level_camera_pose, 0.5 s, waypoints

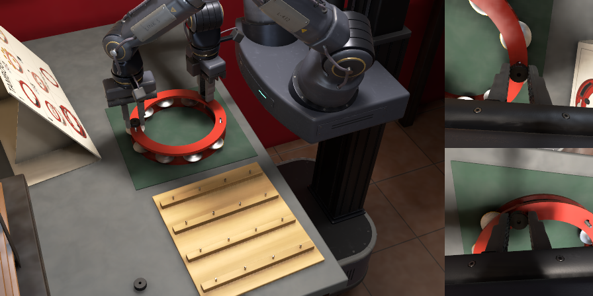R -37 906 1117, 0 100 0, 55 0 -84, 24. L -202 895 998, 0 100 0, -95 0 -31, 22. Camera 1766, 0 70 71, 100 0 0
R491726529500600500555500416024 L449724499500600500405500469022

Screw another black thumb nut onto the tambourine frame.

R491726529500600501555501416000 L449725499500600500422500438000
